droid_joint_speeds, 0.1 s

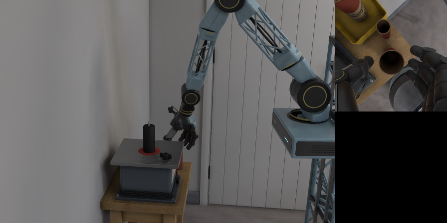R joints 0 37 -18 130 -16 1 144, 579 -201 121, 19 -24 -95, -78 -62 1, 73, tips 0 -49 176, 30 47 178, 0 47 178, -30 46 178. Torso joints 495. Camera 627 1778 952, 0 -95 -32, -100 0 1

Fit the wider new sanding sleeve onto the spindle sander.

[0.01, 0.18, -0.01, -0.02, 0.05, -0.16, -0.02, 0.52, 0.000, 0.000, 0.000, 0.000, 0.000, 0.000, 0.000, 0.000, 0.000, 0.000, 0.000, 0.000, 0.000]
